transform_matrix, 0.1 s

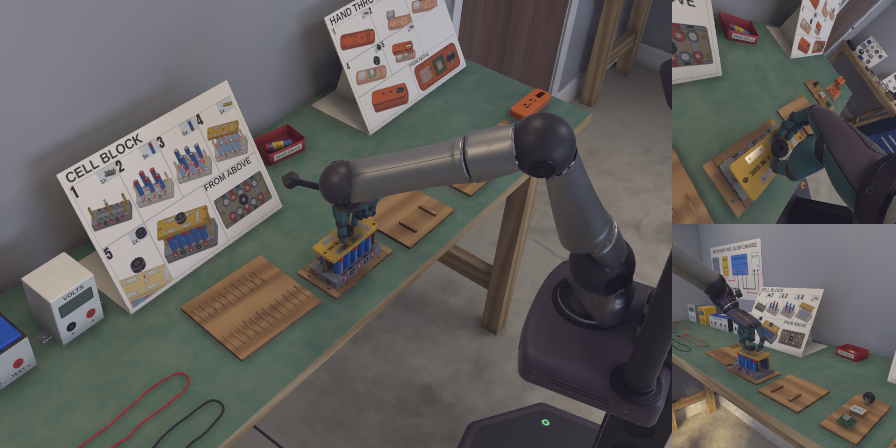R 537 72 98, 0 0 -100, 18 -98 0, 37, tips 15 20 125, 24 72 125, 6 73 126, -10 42 59, -22 40 53. Base. Camera 24 1193 1235, 32 -67 -68, -89 -45 2
matrix: 0.983 0.183 0.001 0.537 0.183 -0.983 0.002 0.072 0.002 -0.002 -1.000 0.098; gripper: 0.037; thumb: 0.015 0.020 0.125; index: 0.024 0.072 0.125; middle: 0.006 0.073 0.126; ring: -0.010 0.042 0.059; little: -0.022 0.040 0.053
base: 0.000 0.000 0.000

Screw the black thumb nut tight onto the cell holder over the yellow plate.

matrix: 0.707 0.707 -0.001 0.537 0.707 -0.707 0.001 0.074 0.000 -0.001 -1.000 0.097; gripper: 0.036; thumb: 0.015 0.021 0.125; ring: -0.010 0.041 0.064; little: -0.021 0.039 0.058
